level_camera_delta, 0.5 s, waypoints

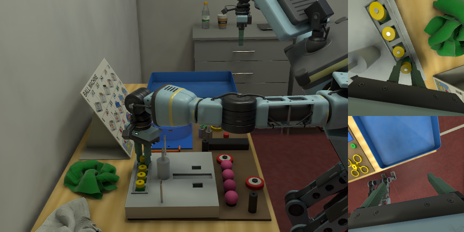R 308 434 1762, 0 100 0, 16 0 99, 110. L -120 647 1049, 0 100 0, -78 0 63, 26. Base. Camera 728, -1 42 91, 100 3 0

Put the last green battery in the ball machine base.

R500500500 L500511500500500500494
